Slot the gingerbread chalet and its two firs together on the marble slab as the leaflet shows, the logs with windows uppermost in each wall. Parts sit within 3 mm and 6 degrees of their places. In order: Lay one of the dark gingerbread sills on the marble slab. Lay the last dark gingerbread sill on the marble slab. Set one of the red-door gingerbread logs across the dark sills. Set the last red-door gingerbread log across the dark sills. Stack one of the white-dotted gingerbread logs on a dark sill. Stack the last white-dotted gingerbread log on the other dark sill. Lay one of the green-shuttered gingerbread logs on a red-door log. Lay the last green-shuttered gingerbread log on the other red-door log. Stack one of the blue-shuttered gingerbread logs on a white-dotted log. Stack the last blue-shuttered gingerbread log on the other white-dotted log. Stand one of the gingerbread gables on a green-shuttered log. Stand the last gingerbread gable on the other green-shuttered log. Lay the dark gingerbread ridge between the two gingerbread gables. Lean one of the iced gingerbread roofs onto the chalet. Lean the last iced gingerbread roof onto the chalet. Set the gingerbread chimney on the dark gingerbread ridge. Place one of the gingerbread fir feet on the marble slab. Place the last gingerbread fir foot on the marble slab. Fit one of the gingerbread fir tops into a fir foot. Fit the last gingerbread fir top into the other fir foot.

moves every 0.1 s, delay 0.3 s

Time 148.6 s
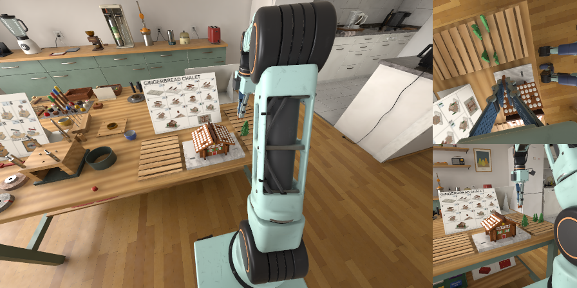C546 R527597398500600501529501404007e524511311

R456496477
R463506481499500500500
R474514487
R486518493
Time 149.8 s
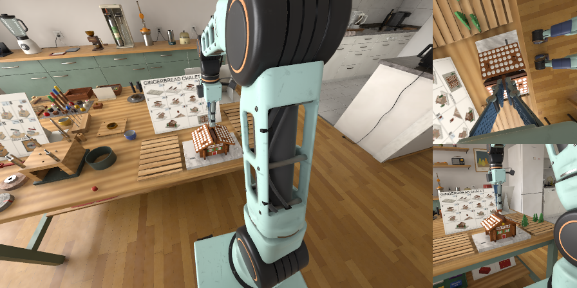C546 R495597381500600500528500404007e516506298

R499506501
R500507500
R500507500
R500505500
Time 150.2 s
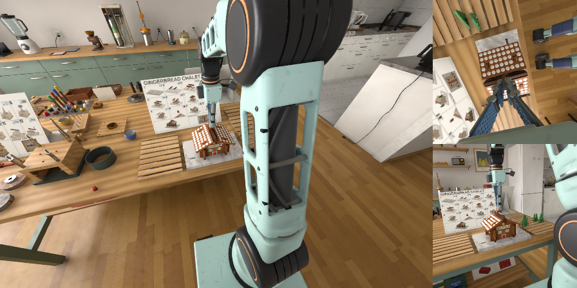C546 R494599382500600501528501404007e516506299

R500504500
R500504500
R500503500
hold
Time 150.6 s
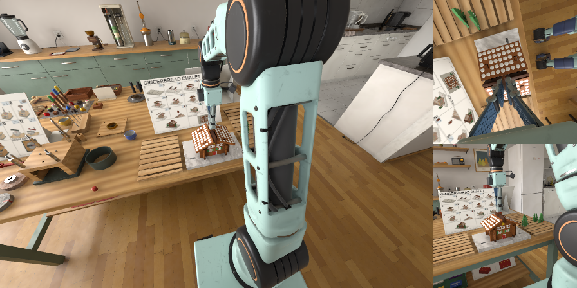C546 R494601382500600501528501404007e516506299

hold
R500501500500500500510
hold
hold
hold
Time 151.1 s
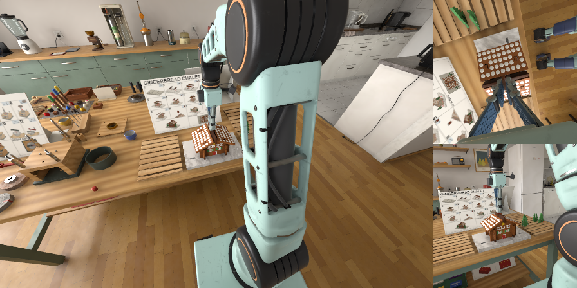C546 R494602382499600501528501404007e516506299

R500494500
R500485500
R504479502
R509478505
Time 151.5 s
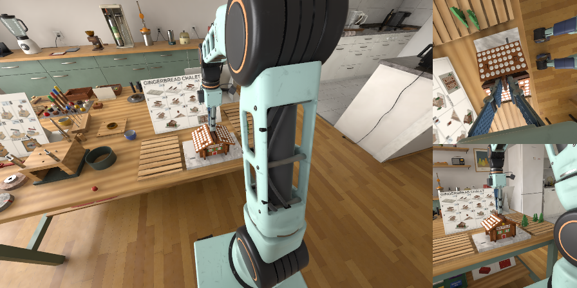C546 R494602381499600501528501404017e516506299

R519483511499500500503
R531492518
R540503524
R543511526500499500500
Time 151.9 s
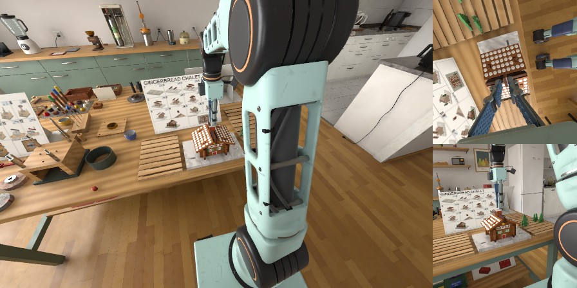C546 R496594383499600501528501404017e517506298

R543517525
R541520524501499500500
R541522524
R539524524
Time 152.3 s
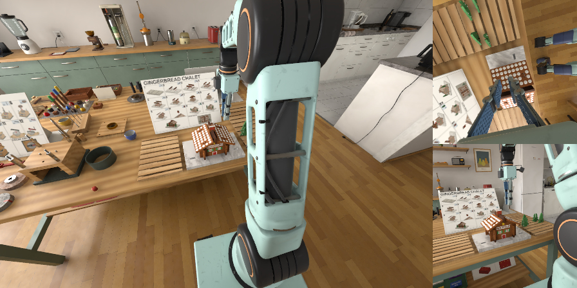C546 R515595393499600500529500404020e521510308

R536527522
R531528519501499499500
R522525513
R512520507
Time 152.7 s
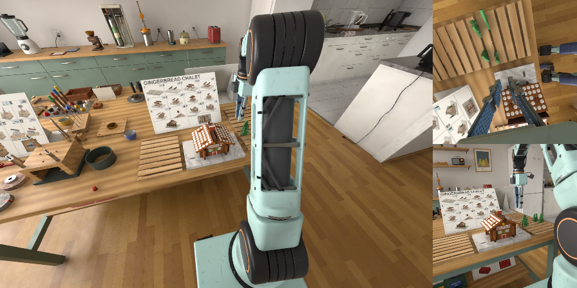C546 R532605404499600500529500404020e526517320

R504512502
R501505501500500500500
R500501500
R500500500
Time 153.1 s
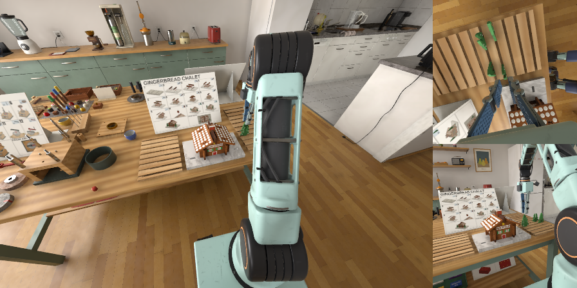C546 R540615409500600500530501405020e528521325

hold
R500504500
R500513500
R500520500e496505506
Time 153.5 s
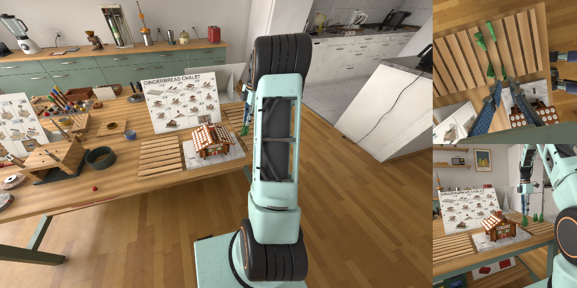C546 R540616409500600500530500405020e529521325

R500524500
R499523500
R500518500
R500511500
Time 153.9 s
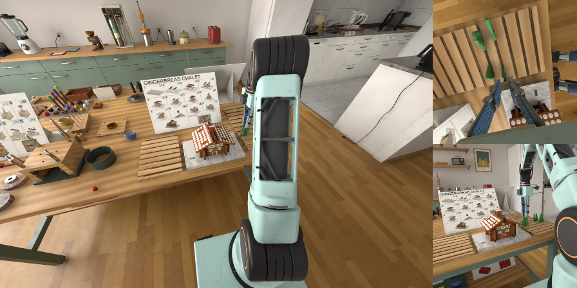C546 R541622409500600500530500405020e528523327

hold
hold
R500499500500499500480
hold
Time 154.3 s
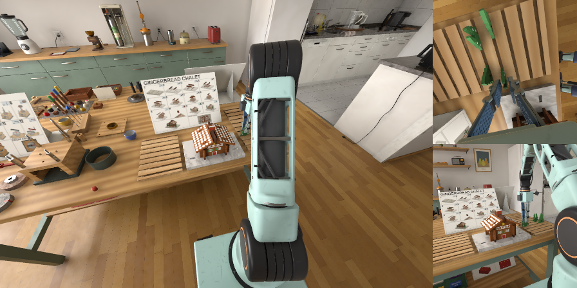C546 R541629409500600500530500405020e528525329

hold
hold
hold
hold
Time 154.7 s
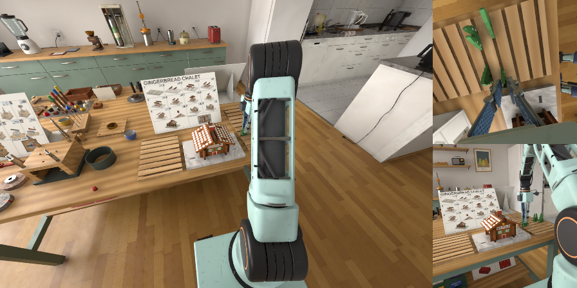C546 R541629409500600500531500405008e528525329

R500499500
R500490500
R500478500
R500465500
R499455500
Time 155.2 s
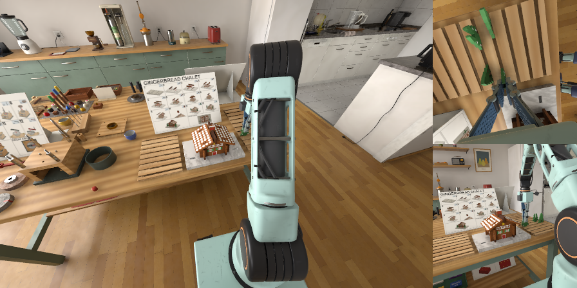C546 R541629409500600500531500405007e528524328

R496450498
R492449495
R484452491
R476455487
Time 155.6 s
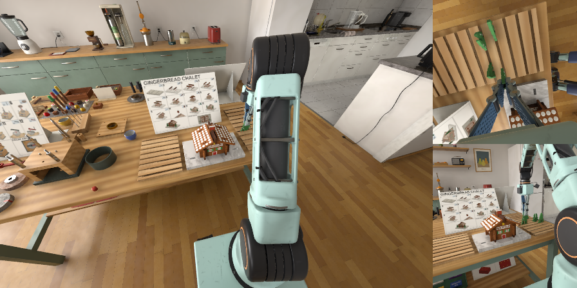C546 R540612409500600501531501405007e528520323

R467462482499501499500
R461470478
R457478476
R455484475
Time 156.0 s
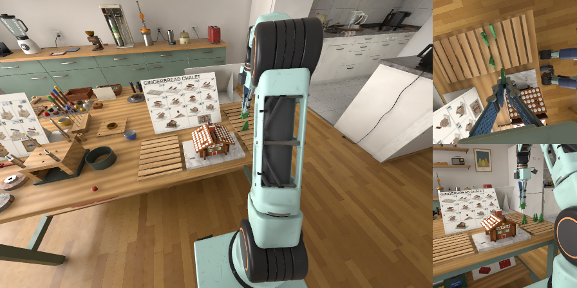C546 R532591404500600501531501405007e525514315

R454490474500501501500
R453495474
R452500473
R452505474
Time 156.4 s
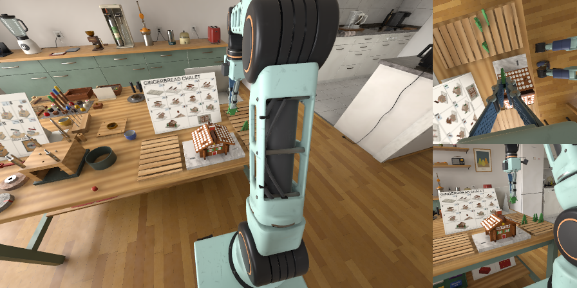C546 R513582394501600501530501405007e520508304

R454509474
R455513474
R456518474499501500500
R458523475
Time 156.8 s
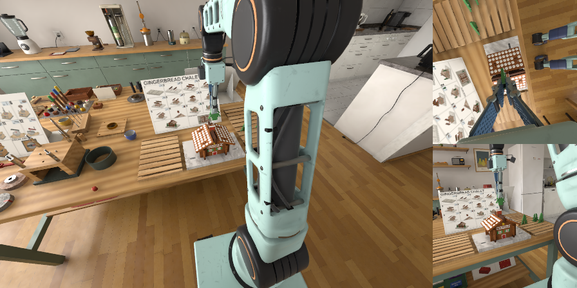C546 R494582383500600501529501404007e517505298

R462530476
R467536478500500501500e488501496
R476544482
R487548487
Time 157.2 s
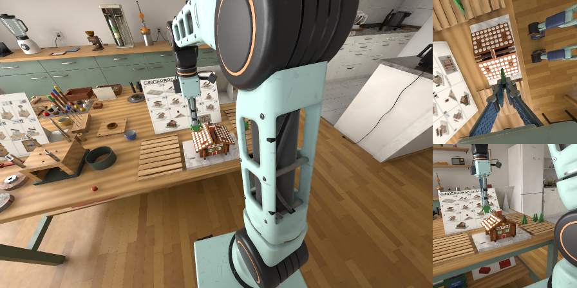C546 R473592370501600500529500404007e512505294

R500547495
R509542500
R511531502
R509520502
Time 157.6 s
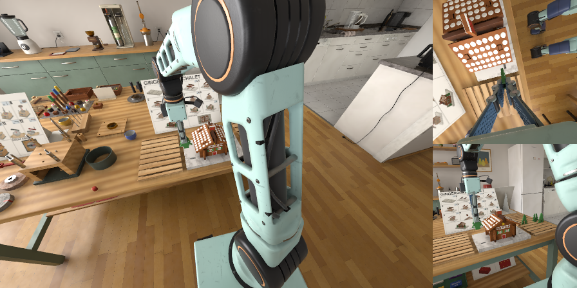C546 R464611363500600500528500404007e507507296

R505509501501500500500
hold
hold
hold
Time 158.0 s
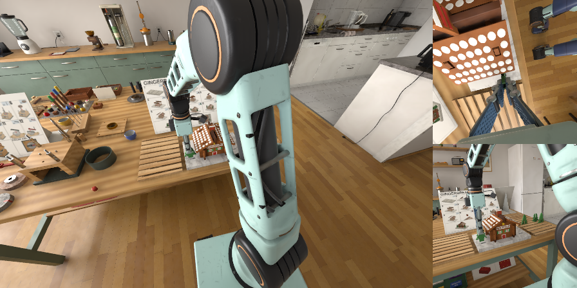C546 R468624364500600500528500404007e507508299

R503501501499501500500
R505502501
R504502500499500501500
R501502500
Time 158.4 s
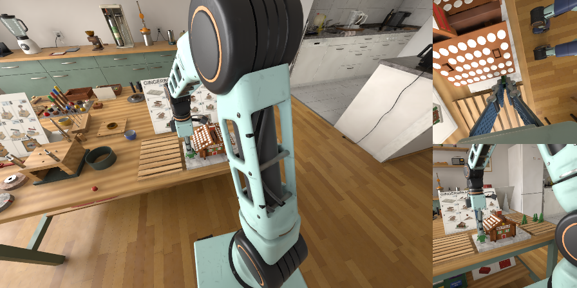C546 R469624364500600500528500404007e507508299

R500504500500500500500
R500505500
R500505500
R500505500
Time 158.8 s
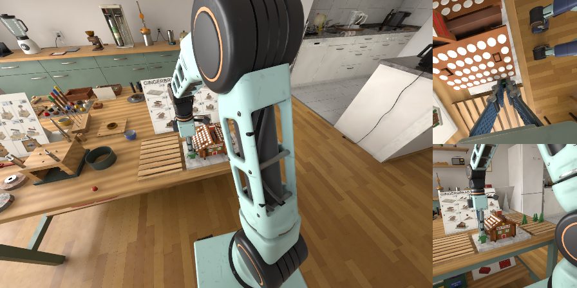C546 R470625364499600499528500404007e507508300

hold
R500501500
hold
hold
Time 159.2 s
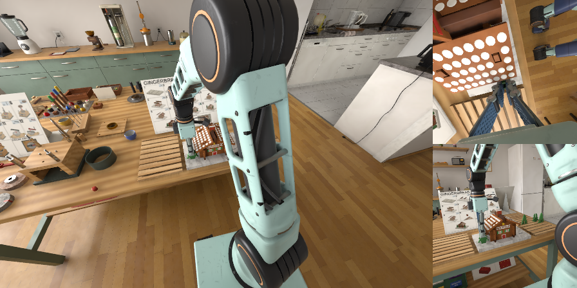C546 R470627364499600500528500404007e507508300

R500501500500500500510
hold
hold
hold
R500494500
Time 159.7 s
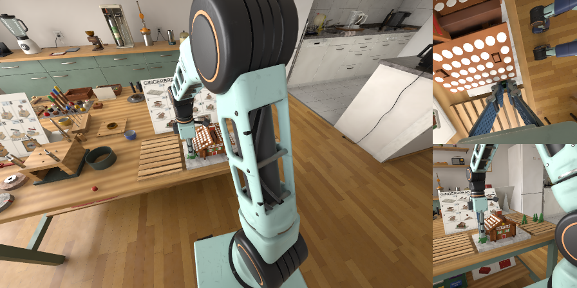C546 R470627364499600499528500404017e507509300

R500485500
R502473498500500500503
R505463496
R514459494
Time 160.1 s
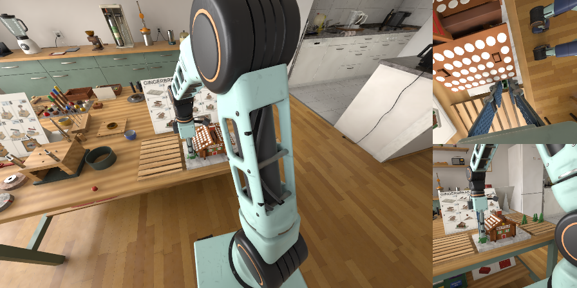C546 R470624364499600500528500404017e508508299

R527463492
R540470493
R546479499
R550486507499499499500
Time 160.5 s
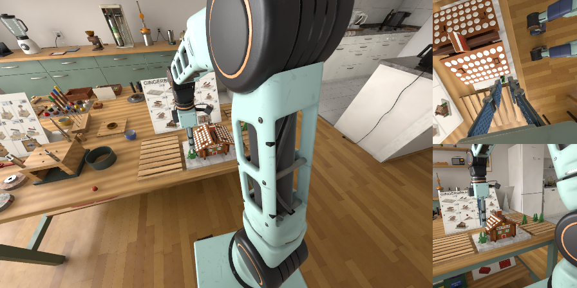C546 R476607361499600500528500404020e515503289

R550491514
R548495519
R548497524
R545500526500499500500
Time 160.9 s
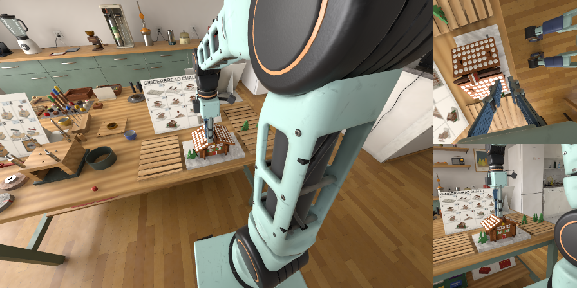C546 R495601363499600500528500404020e520501284

R545502529
R544503532501500499500
R542503534
R541504535
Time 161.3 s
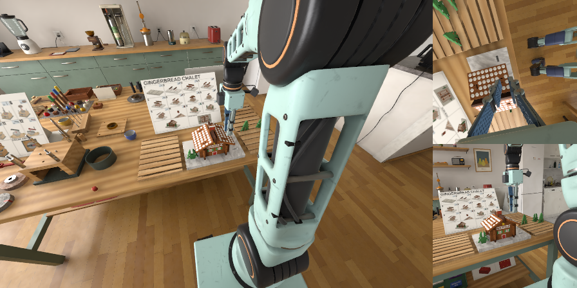C546 R518600375499600499529500404020e523503292

R539505536
R537506536e506518535
R536507537501499500500e507521536
R536508539
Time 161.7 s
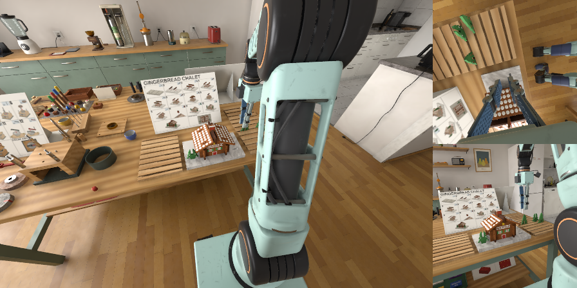C546 R536602391499600499529499404020e526509307

R535509539
R534511540
R533513540
R531515538
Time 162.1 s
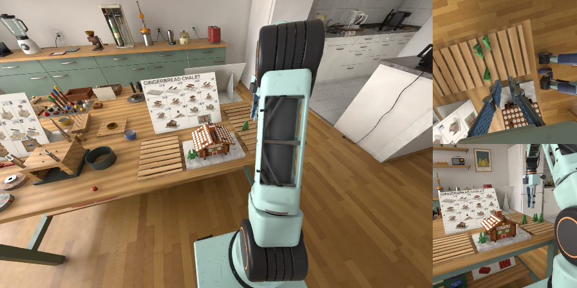C546 R550604405499600499530499405020e529517320

R526516535
R519517526
R510516515
R503511507
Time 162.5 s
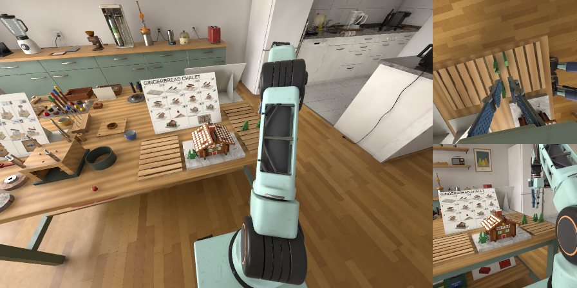C546 R565611424499600499530499405020e541540340

R500505503
R500501500501500499500
hold
hold
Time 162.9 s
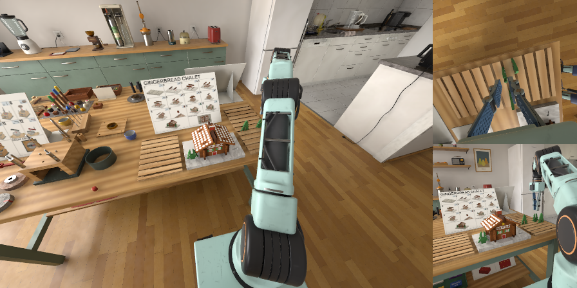C546 R568616428499600500530500405020e543547344

hold
R500508501
R500517501
R500524500
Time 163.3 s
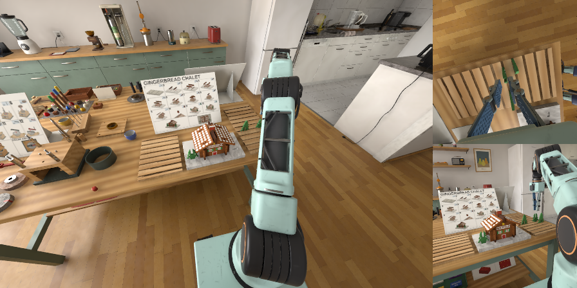C546 R568616428500600500530500405020e543546344

R500524500
R500521500
R500515501
R500507500
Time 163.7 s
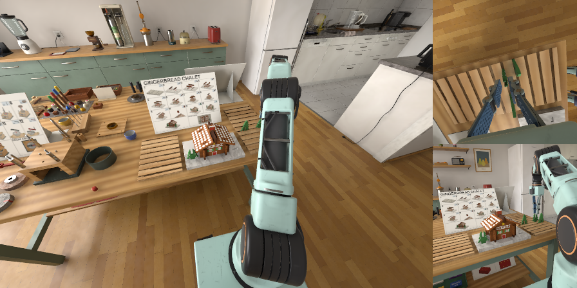C546 R568625428500600500530500405020e543547344

R500502500
hold
R500499500500500500480
hold
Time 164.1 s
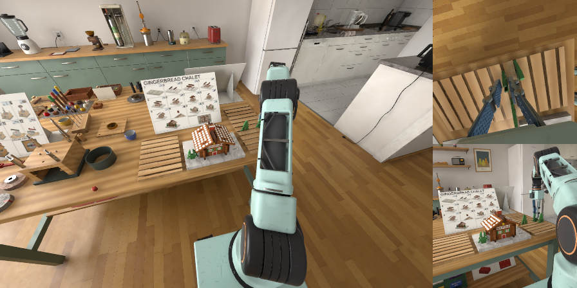C546 R568630428500600500530500405020e542548345

hold
hold
R500498500
R500489500
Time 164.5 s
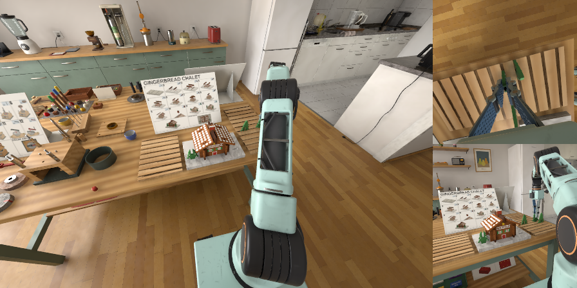C546 R568629428500600500530500405008e542548345

R499479499
R496472494
R490472488
R480475476
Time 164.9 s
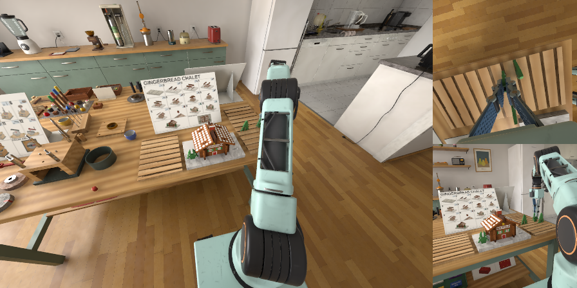C546 R568624428500600501530501405007e542547344

R471482464499501500500
R466489457e473454463
R465496457
R464502456
